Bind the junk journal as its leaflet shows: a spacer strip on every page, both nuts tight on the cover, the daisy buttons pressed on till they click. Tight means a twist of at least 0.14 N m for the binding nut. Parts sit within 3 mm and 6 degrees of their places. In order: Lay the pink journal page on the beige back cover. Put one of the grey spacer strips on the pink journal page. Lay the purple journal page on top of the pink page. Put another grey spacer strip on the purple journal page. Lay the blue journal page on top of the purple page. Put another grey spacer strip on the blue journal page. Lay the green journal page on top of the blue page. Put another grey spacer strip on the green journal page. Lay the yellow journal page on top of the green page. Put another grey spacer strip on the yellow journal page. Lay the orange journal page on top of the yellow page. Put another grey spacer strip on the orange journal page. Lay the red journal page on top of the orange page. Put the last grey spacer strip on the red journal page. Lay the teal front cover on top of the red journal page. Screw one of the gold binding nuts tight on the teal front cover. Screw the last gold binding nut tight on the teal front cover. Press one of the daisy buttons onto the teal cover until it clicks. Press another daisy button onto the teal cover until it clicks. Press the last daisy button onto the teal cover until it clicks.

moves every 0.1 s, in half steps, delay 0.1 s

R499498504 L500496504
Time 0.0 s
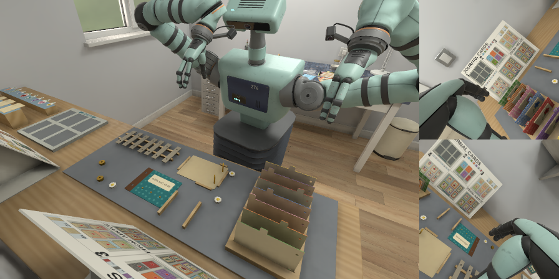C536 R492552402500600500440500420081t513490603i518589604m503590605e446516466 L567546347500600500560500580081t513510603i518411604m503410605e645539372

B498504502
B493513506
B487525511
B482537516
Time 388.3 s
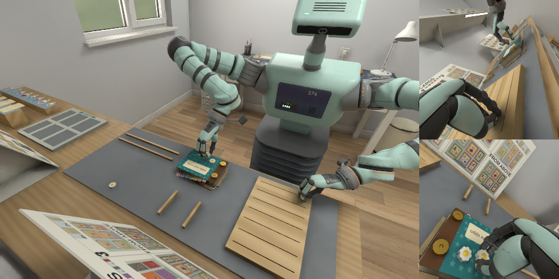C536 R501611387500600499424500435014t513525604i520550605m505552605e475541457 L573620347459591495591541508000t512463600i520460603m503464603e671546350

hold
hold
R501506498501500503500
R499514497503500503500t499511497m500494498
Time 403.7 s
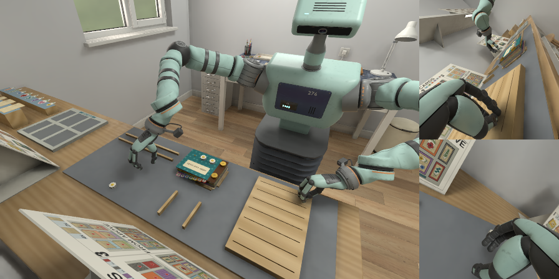C536 R450610371501600501413502451030t513518604i520560605m505561605e474545456 L573620347459591495591541508000t512464600i520460603m503464603e671546350

R407500469499510504500 Lt497502501
R411508469499508504500
R421520472499506502500
R449536483499504502500
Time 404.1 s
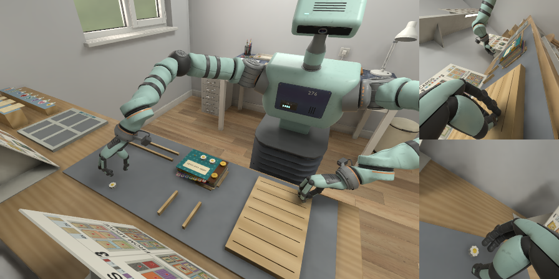C536 R430611364501600501410501456030t513518604i520560605m505561605e475551445 L573620347459591495591541508000t512464600i520460603m503464603e671546350

R475542493
R493526497499502504500
R500508500
hold
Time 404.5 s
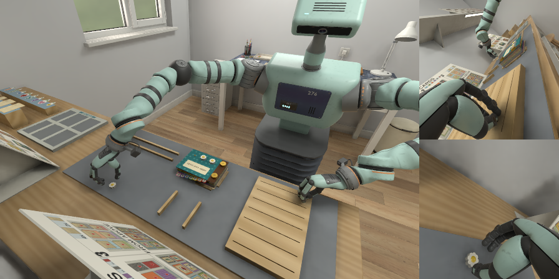C536 R425618362500600501409500458030t513518604i520560605m505561605e476558439 L573620347459591495591541508000t512464600i520460603m503464603e671546350

hold
R503510499498500499500
R504522495498498499500
R503524497
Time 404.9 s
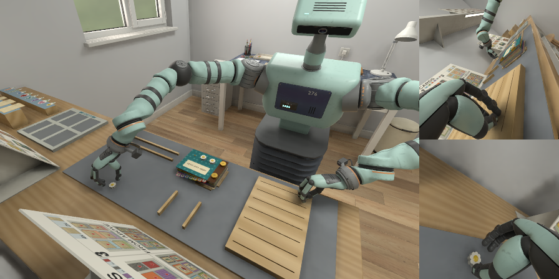C536 R425620362500600500409500458030t513518604i520560605m505561605e476558439 L573620347459591495591541508000t512464600i520460603m503464603e671546350

R502522501
R502512501 Lt497503500
hold
hold
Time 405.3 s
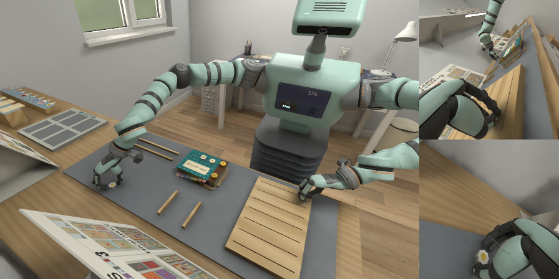C536 R425624362500600500410500457030t513518604i520560605m505561605e476561438 L573620347459591495591541508000t512464600i520460603m503464603e671546350

R502500501
Rt500503500i500498500m500497500
Rt500505500i500493500m500495500
Ri500491500
Rt500505500i500496500m500495500 Lt497502501
Rt500505500i500496500m500495500
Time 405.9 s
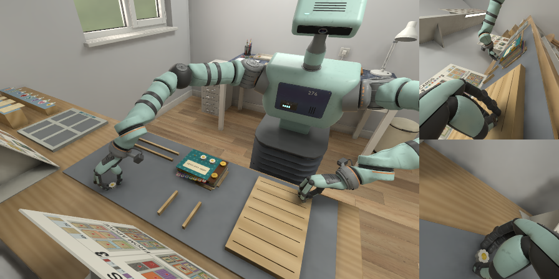C536 R426624362500600500410500457021t513521605i520553605m505556605e476561438 L573620347459591495591541508000t512464599i520460603m503464603e671546350

Rt500505500m500495500
Rt500505500
Rt500503499i499500500m500499499
Rt501508497i499498499m500497498
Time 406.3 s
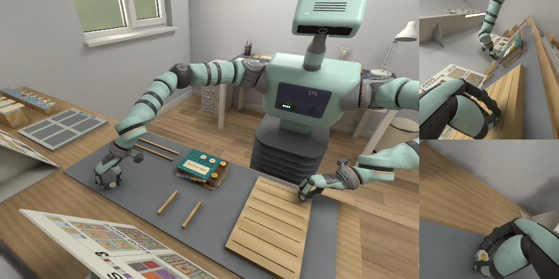C536 R426624362500600500410500457017t513523605i521551605m505553606e476561438 L573620347459591495591541508000t512464600i520460603m503464604e671546350

Rt501512497i499496499m500496498
R500496500t501511497
R500480500m500495498
R501460503i499495498m500494498
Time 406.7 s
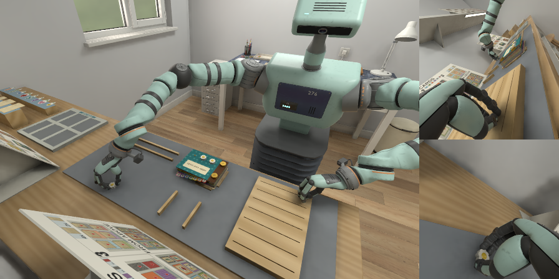C536 R425623362500600500410500457014t513525604i520551605m506553605e476561438 L573620347459591495591541508000t512464600i520460603m503464603e671546350

R507436505500498500500
R516428508500496500500
R545450521500494500500
R575478535500492500500
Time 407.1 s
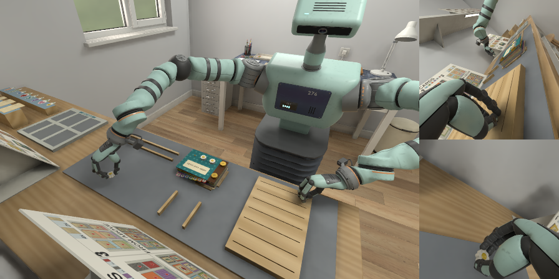C536 R428611363500600500410499455014t513525604i520551605m506552605e476554442 L573620347459591495591541508000t512464600i520460603m503464603e671546350

R589494542501492498500
R592498545501492498500
R593500544501492498500
R593500544501492498500
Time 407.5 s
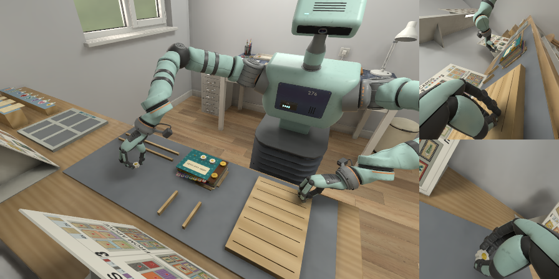C536 R445609371499600499413499451014t513525604i520550605m506552605e473547455 L573620347459591495591541508000t512464600i520460603m503464603e671546350

R593500544501492496500
R593502544503490497500
R593502544503490499500
R593504544501490498500
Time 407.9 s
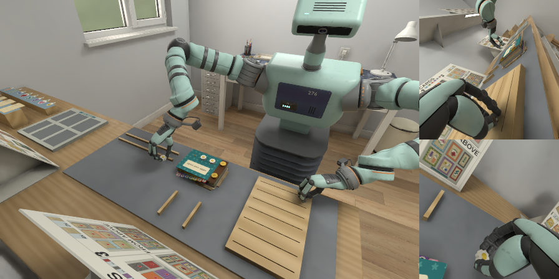C536 R467610381499600499417499444014t513525604i520550605m506552605e473544465 L573620347459591495591541508000t512464600i520460603m503464603e671546350

R591504543501490498500
R588504540503490499500
R569506533t499510497i500497499m499494498
R549508523501496496500
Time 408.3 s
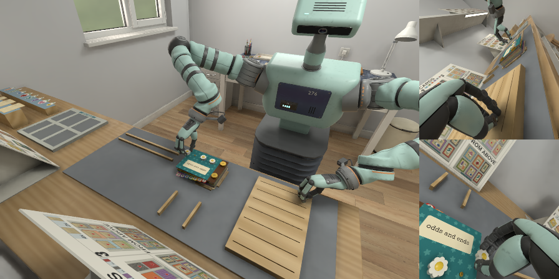C536 R486611390499600499421498438014t513525604i520550605m506552605e473543469 L573620347459591495591541508000t512464600i520460603m503464603e671546350

R525506512
hold
R502500501
hold
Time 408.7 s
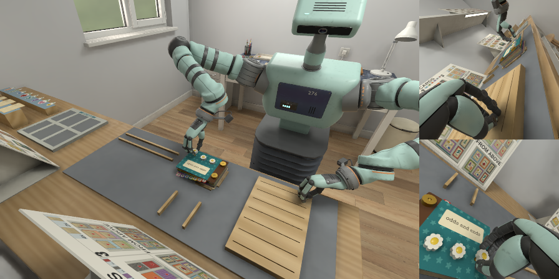C536 R491612392500600499422500437014t512525604i521551605m505553605e473543469 L573620347459591495591541508000t512464600i520460603m503464603e671546350

hold
R500506500502500501500
R501514498
R501512498
R500506500
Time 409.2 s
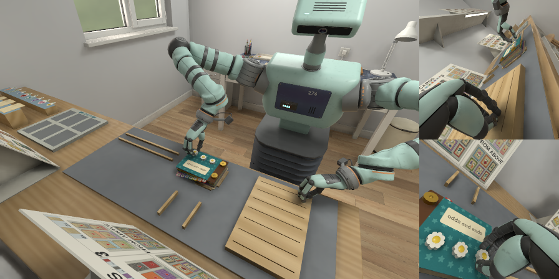C536 R491614392500600500422500437014t512526604i521551605m505553605e473544467 L573620347459591495591541508000t512464600i520460603m503464603e671546350

R499504502
R502506501t502509498i499496499m500494497
hold
hold
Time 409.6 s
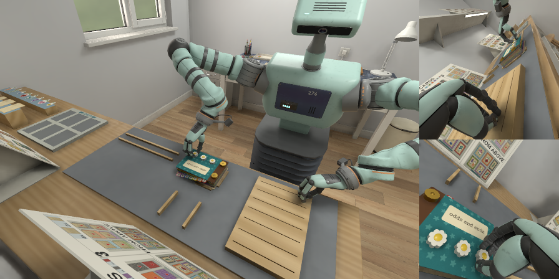C536 R491615392500600500422500437014t512525604i521551605m505552605e473545467 L573620347459591495591541508000t512464600i520460603m503464603e671546350

hold
Rt500505499i499498500m500497499
Rt499500500i500500499m500500501
Rt500499500i500501500m500501500
Rt500498500i500502500m500501500
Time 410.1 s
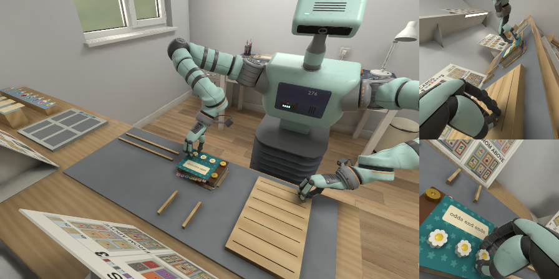C536 R491615392500600500422500437014t512525604i520551605m505553605e473545466 L573620347459591495591541508000t512464600i520460603m503464603e671546350

Ri500502500m500502499
Rt500498500i500503500m500502500
Ri500502500m500502500
hold
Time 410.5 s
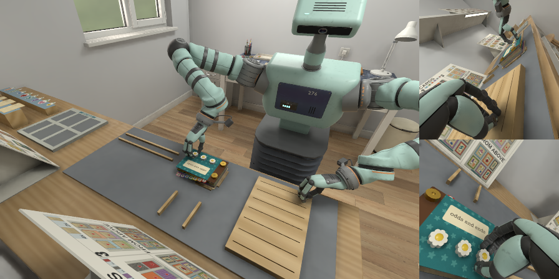C536 R491616392500600500422500437019t512523604i520553605m505555605e473545466 L573620347459591495591541508000t512464600i520460603m503464603e671546350

R499492502t501498500e503494499
R499482502499500502500e504488501
R499482502t501500500i500502500
R500490500m500501500
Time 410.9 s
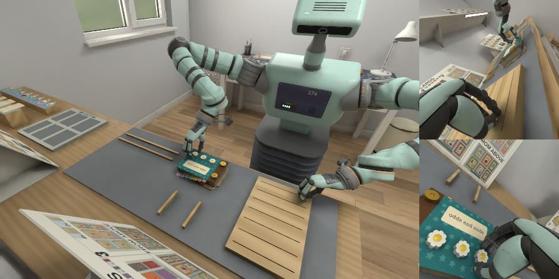C536 R491614392500600500422500437022t512521604i520554605m505556605e473543467 L573620347459591495591541508000t512464600i520460603m503464603e671546350

hold
hold
hold
R499496502t500505500i500496500m500495500
hold
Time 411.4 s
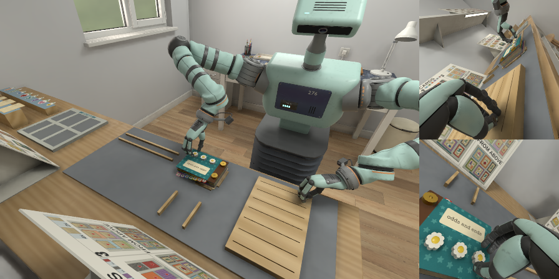C536 R491613392499600500422499437022t513522604i520556605m505557605e473543467 L573620347459591495591541508000t512464600i520460603m503464603e671546350

Rt500505500
Rt500504500i500496500m500495500
R500500500t500504500i500496500m500495500
Rt500504500
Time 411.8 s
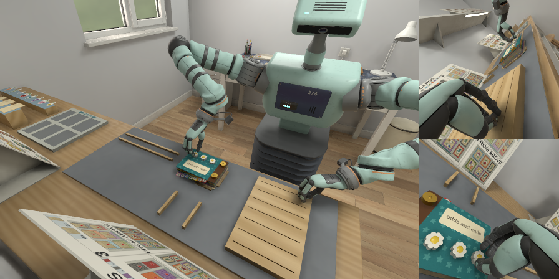C536 R491613392499600500422499437011t513527604i521551605m505551605e473543468 L573620347459591495591541508000t512464600i520460603m503464603e671546350

R500502500t500503499i499499500m500498499
R500502500t501512496i499495498m500495497
R500504500t500502500i499500500m500499500
R502504501t501507498i499497499m500496499
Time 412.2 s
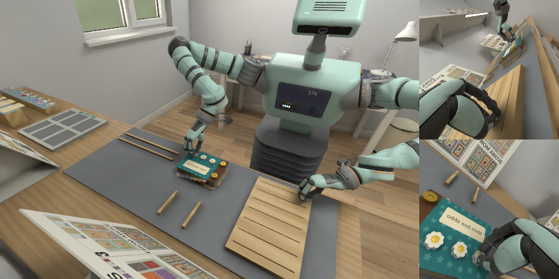C536 R491613392499600500422499437000t513535603i520548604m505546604e473543467 L573620347459591495591541508000t512464600i520460603m503464603e671546350

R502506501t500502499m500499500
R500508500t500500499i500499500m500499500 Lm498495503
R499510502
Rt500500501
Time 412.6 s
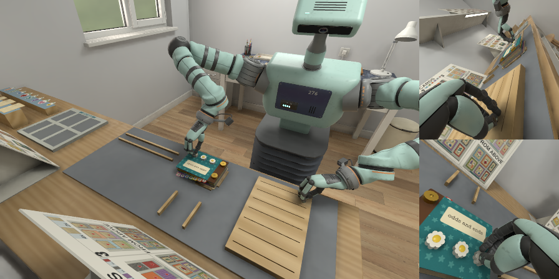C536 R491614392499600500422499437000t513536602i519548605m505545604e473543467 L573620347459591495591541508000t512464600i520460603m503464604e671546350

R499500502
R499490502
R500490500
Rt499495502i500500501m500503501
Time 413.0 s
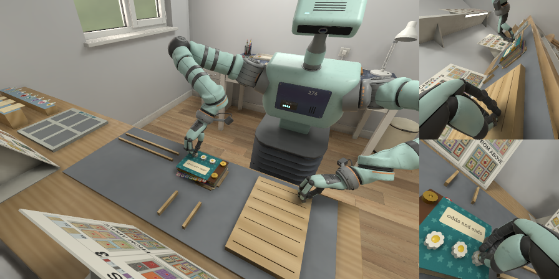C536 R491613392499600500422499437000t513536603i519548605m505545604e473543467 L573620347459591496591541508000t512464600i520460603m503464603e671546350

hold
hold
R499496502501500498500t500495501i500502500m500503501
Rt500491500i500508500m500508500
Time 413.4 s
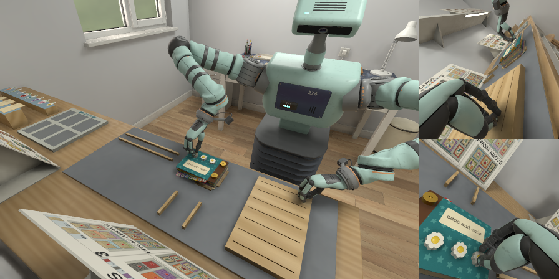C536 R491613392500600500422500437003t512532605i520548606m505548605e473543467 L573620347459591495591541508000t512464600i520460603m503464603e671546350

R500496500t500489500i500510500m500510500
hold
R500500500
hold
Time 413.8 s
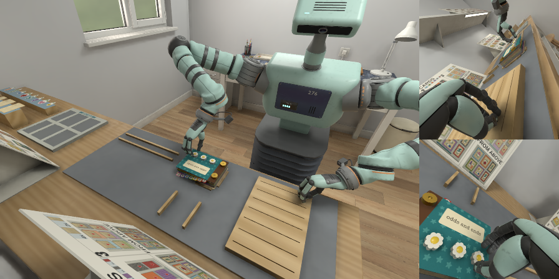C536 R491612392500600500422500437022t512523605i520557606m505557605e473543468 L573620347459591495591541508000t512464600i520460603m503464603e671546350

R500504500 Lt497503501
R502510501
R502512501
R500508500
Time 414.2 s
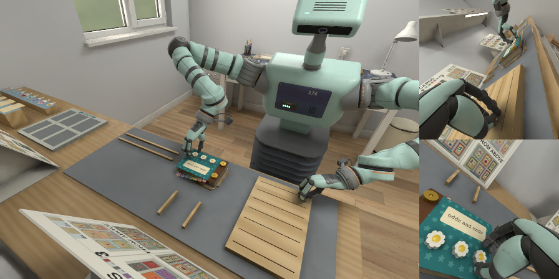C536 R491614392500600500422500437025t512521605i520558606m505558605e473543467 L573620347459591495591541508000t512464600i520460603m503464603e671546350

R500504500
hold
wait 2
Rt500506500i500494500m500495500
R501500498
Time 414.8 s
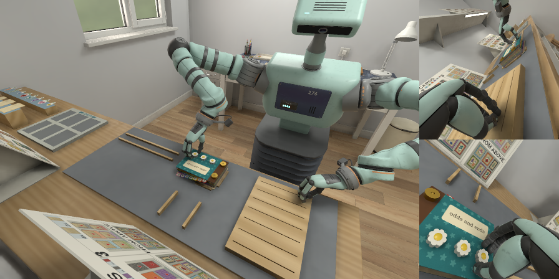C536 R491616392500600500422500437025t512521605i520558606m505558605e473544467 L573620347459591495591541508000t512464600i520460603m503464603e671546350

Rm500495500
Rt501505498i500498499m500499499
R500496500t502514496i499495498m500496498
R500494500t503519493i499492497m500493496
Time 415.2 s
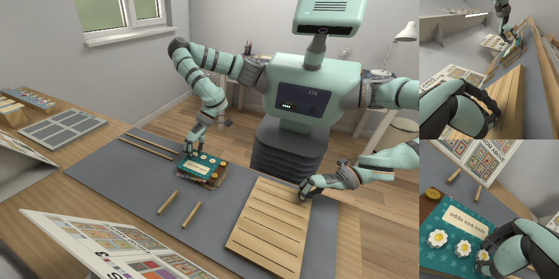C536 R491616392500600500422500437016t512525605i520553605m505554605e473544466 L573620347459591495591541508000t512464600i520460603m503463603e671546350

R500494500
Rt503519493i499491497m500492496
Rt502517494
Lm497495504
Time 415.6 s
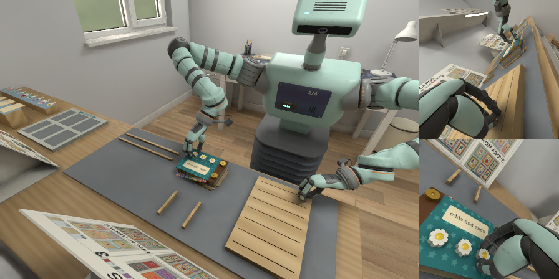C536 R491615392500600500422500437013t512527604i520552605m505554604e473544466 L573620347459591495591541508000t512464600i520460603m503464603e671546350

Rt502513496i499494498m499494498 L497504501i499502500
R500500500t501505499i499498500m500498500 L497498501t497510502i500498501m497489505
R500502500t500499500i500501500m500501500 L497488501t497521502i500484502m497476505
Rt500499500i500502500m500502500e500504496 L499472502t498528501i501476500m497471503e497476507
R501494503t500499500i500503500m500503500 L503456503t500522501i500479500m499481500e501462513
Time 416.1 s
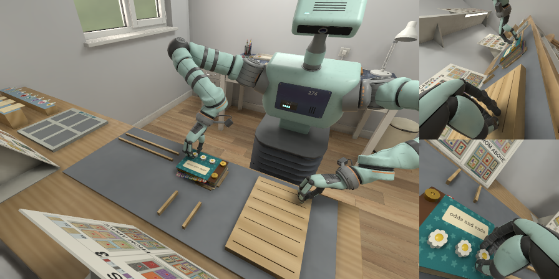C536 R491615392500600500422500437015t512526604i520552605m505554605e473544466 L573619347459591496591541508000t510468601i520459603m501458607e671545350

R501480503t501499499i500503500m500503500 L506448507t501512501i500485500m500487499e506460517
R501462503t501495500i500507500m500506500 L512446507t501503501i498492500m502495498
R500440511t501489500i500511500m500511500 L524448511t501500501i498496501
R500426522t500484500i500516500m500516500 L532450516t501498501m503499499
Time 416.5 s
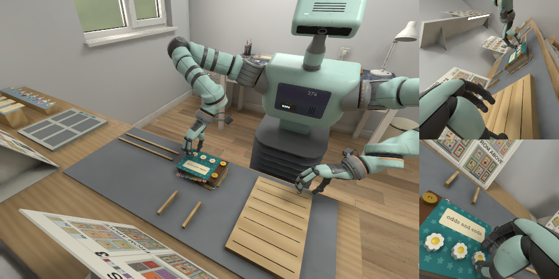C536 R491612392500600500422500437021t512523604i520556605m505558605e473543468 L574609348459591496591541508046t510492603i520434604m500433607e673537354

R499426542t500485500i500514500m500514500 L538454519t501499501
R494432562m500508500 L540456519t501498500i499500500
R492436572 L538458519t501499500m501500499
R492440572 L534464517t501499500
